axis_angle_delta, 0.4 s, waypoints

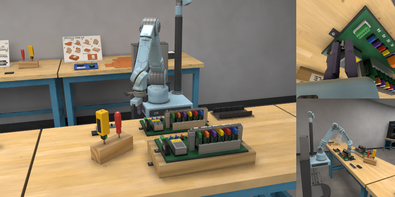R 444 -207 91, -1 -1 -100, -79 61 0, 9. Base. Camera 1901 -507 686, -92 22 -33, 24 97 -2

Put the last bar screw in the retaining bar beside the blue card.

position: 0.8 10.1 1.8; rotation: 0.02 0.00 1.00 28.3; gripper: 0.0
